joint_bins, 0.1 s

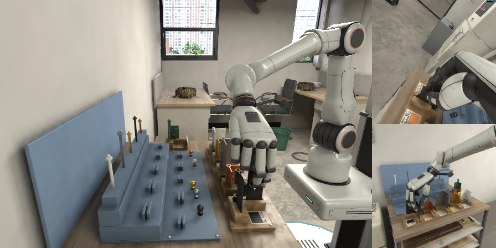R joints -18 2 111 27 71 -114, 470 290 51, 2 8 -100, 0 100 8, 0, tips 21 57 176, 34 76 178, 8 76 178, -14 58 83, -30 59 75. Torso joints 350. Base. Camera 675 801 359, -3 -96 -29, -100 4 0

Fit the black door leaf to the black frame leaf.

128 128 129 129 126 127 0 128 128 128 128 128 128 128 128 128 128 128 128 128 128 128 128 128 128 128
